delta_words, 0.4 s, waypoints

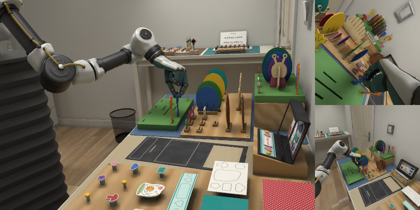R 42 289 975, -1 96 -28, 97 -6 -24, 0, tips 15 42 124, 24 54 125, 5 53 125, -10 43 56, -22 42 51. Base. Camera 383, -3 31 95, 100 9 0

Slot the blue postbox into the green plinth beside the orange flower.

R left 1 down 5 near 4 tipaway 3 tipright 1t501519492i497489496m501489494r500500500l500500500 B500500500
